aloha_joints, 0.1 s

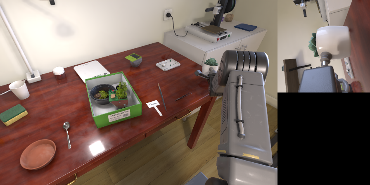R joints 50 62 -6 79 -10 -51 102, 524 -591 100, 70 -71 -3, -2 2 -100, 0. Torso joints 393. Base. Camera 105 187 582, 63 -42 -65, -55 -83 1
[0.871, 1.086, -0.111, 1.386, -0.175, -0.893, 1.776, 0.00, 0.393, 0.000, 0.000, 0.000]

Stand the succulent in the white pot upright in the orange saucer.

[0.860, 1.056, -0.129, 1.402, -0.171, -0.905, 1.787, 0.00, 0.394, 0.000, 0.000, 0.000]
